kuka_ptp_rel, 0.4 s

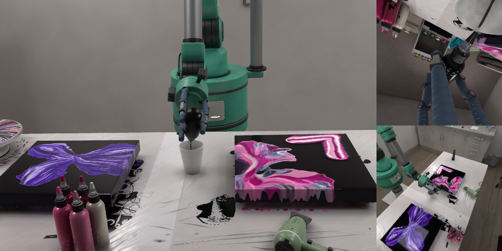R joints 1 4 48 107 -4 -53 114, 804 0 177, 96 4 -27, -26 37 -89, 60. Torso joints 156. Camera 1948 148 640, -92 -12 -37, -11 99 -6

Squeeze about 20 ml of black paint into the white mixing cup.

PTP_REL {A1 0.55, A2 0.58, A3 -0.99, A4 0.69, A5 -0.92, A6 -0.27, A7 2.05}
GRIP(52.5)
